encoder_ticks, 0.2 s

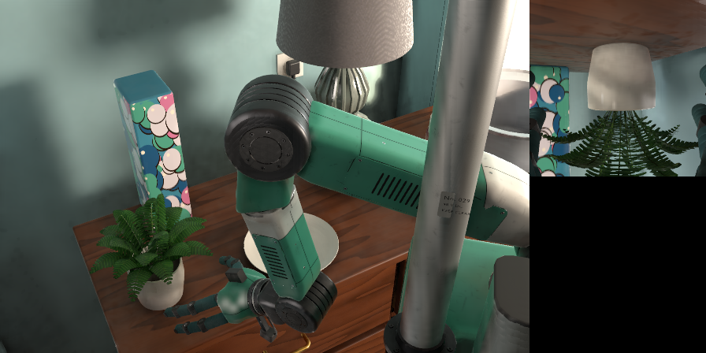R joints -99 63 132 25 -74 -83, 77 526 71, 27 83 -49, -95 31 0, 126, tips 18 -74 146, 18 73 147, -18 74 147, -18 -74 147. Torso joints 888. Camera -549 175 854, 76 27 -60, 30 -95 -4
919,2760,3555,2330,1202,1102,126,18,-74,146,18,73,147,-18,74,147,-18,-74,147,888

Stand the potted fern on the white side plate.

932,2769,3522,2314,1215,1092,126,18,-74,147,18,74,147,-18,74,146,-18,-74,146,888
